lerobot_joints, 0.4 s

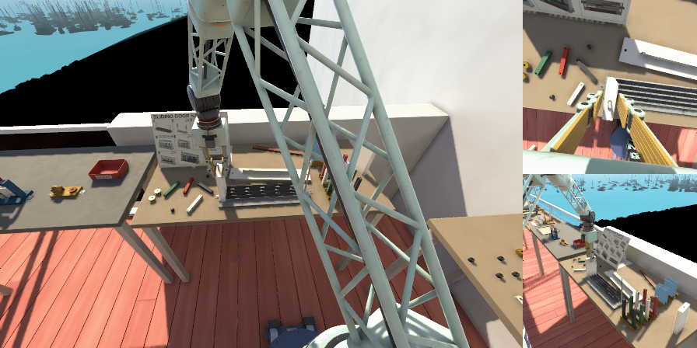R joints -27 40 101 0 39 27, 728 351 175, 0 0 -100, 0 -100 0, 38. Torso joints 149. Base. Camera 62 205 783, 72 -5 -69, -7 -100 0
{"j1.pos": -26.7, "j2.pos": 39.6, "j3.pos": 101.1, "j4.pos": -0.2, "j5.pos": 39.4, "j6.pos": 27.0, "grip.pos": 22, "t1.pos": 148.6, "forward.pos": 0.0, "left.pos": 0.0, "turn_left.pos": 0.0}

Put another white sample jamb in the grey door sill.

{"j1.pos": -26.7, "j2.pos": 38.9, "j3.pos": 100.9, "j4.pos": -0.2, "j5.pos": 40.3, "j6.pos": 27.0, "grip.pos": 22, "t1.pos": 148.6, "forward.pos": 0.0, "left.pos": 0.0, "turn_left.pos": 0.0}
